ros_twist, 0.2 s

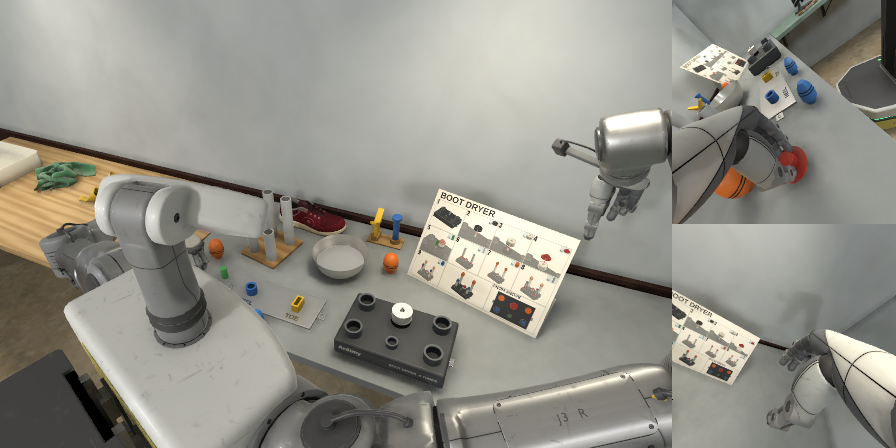R 721 -289 519, 0 0 -100, 100 -8 0, 69, tips 12 8 134, 26 93 135, 7 94 135, -11 43 71. L 358 683 40, 0 0 -100, -43 90 0, 20, tips 16 -33 134, 25 -68 135, 6 -69 135, -11 -45 61. Base. Camera -64 -377 993, 58 55 -60, 69 -73 -1

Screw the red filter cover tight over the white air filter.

right_twist: {linear: {x: 0.000, y: 0.000, z: 0.000}, angular: {x: 0.00, y: 0.00, z: 0.00}}
right_gripper: {position: 0.070}
right_thumb: {thumb_x: 0.000, thumb_y: 0.000, thumb_z: 0.000}
right_index: {index_x: 0.000, index_y: 0.000, index_z: 0.000}
right_middle: {middle_x: 0.000, middle_y: 0.000, middle_z: 0.000}
right_ring: {ring_x: 0.000, ring_y: 0.000, ring_z: 0.000}
left_twist: {linear: {x: 0.026, y: -0.061, z: 0.152}, angular: {x: 0.01, y: 0.00, z: 0.20}}
left_gripper: {position: 0.005}
left_thumb: {thumb_x: 0.000, thumb_y: 0.000, thumb_z: 0.000}
left_index: {index_x: 0.000, index_y: 0.000, index_z: 0.000}
left_middle: {middle_x: 0.000, middle_y: 0.000, middle_z: 0.000}
left_ring: {ring_x: 0.000, ring_y: -0.009, ring_z: -0.001}
cmd_vel: {linear: {x: 0.000, y: 0.000}, angular: {z: 0.00}}
